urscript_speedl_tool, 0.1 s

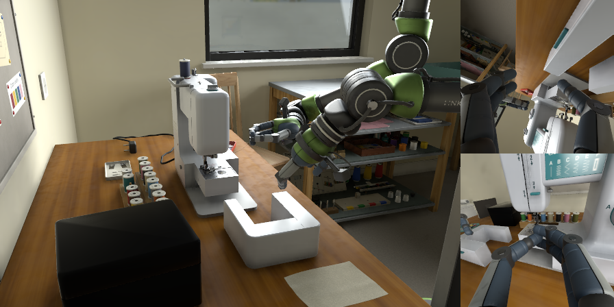R 64 296 950, -80 7 -60, -60 0 80, 0, tips 0 0 142, 12 2 145, -12 2 145. L 145 311 739, -10 77 63, -84 28 -46, 66, tips 0 42 146, 12 -41 146, -12 -41 146. Base. Camera 433, 0 34 94, 100 0 0

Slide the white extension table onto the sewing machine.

speedl(in_tool([0.000, 0.000, 0.000, 0.00, 0.00, 0.00]), a=5) # right
rq_move(254) # right
set_thumb([0.000, 0.000, 0.000]) # right
set_index([0.000, 0.000, 0.000]) # right
set_middle([0.000, 0.000, 0.000]) # right
speedl(in_tool([0.099, 0.069, -0.049, -0.26, 0.67, 0.57]), a=5) # left
rq_move(122) # left
set_thumb([0.000, 0.000, 0.000]) # left
set_index([0.000, 0.000, 0.000]) # left
set_middle([0.000, 0.000, 0.000]) # left
set_base([0.000, 0.000, 0.00])
